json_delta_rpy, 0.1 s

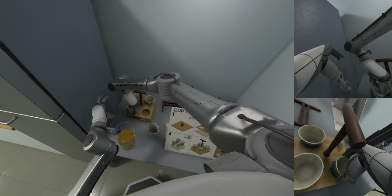R 641 -71 83, 12 10 -99, -89 -42 -15, 56, tips 12 12 134, 26 84 136, 7 86 136, -11 44 70. L 558 66 252, 67 -32 -67, -74 -21 -64, 99, tips 9 7 134, 26 -108 135, 7 -109 135, -11 -44 71. Base. Head -17 49. Camera 131 -22 768, 63 -20 -75, -29 -96 0

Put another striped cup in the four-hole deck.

{"right": {"grip": 0.53, "thumb": {"thumb_x": 0.8, "thumb_y": -1.9, "thumb_z": 0.2}, "index": {"index_x": 0.1, "index_y": 0.9, "index_z": 1.1}}, "left": {"grip": 0.96}}
